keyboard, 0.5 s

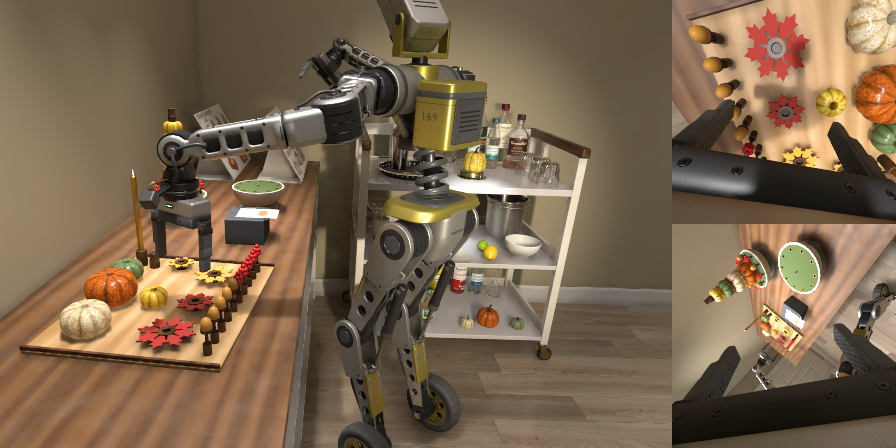R -76 125 1757, -45 65 -62, 65 71 28, 110. L -281 382 841, -3 100 -5, -85 0 52, 110. Base. Camera 520, 1 34 94, 100 -4 0

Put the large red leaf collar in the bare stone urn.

L> a11 f59 s71 k1 q3
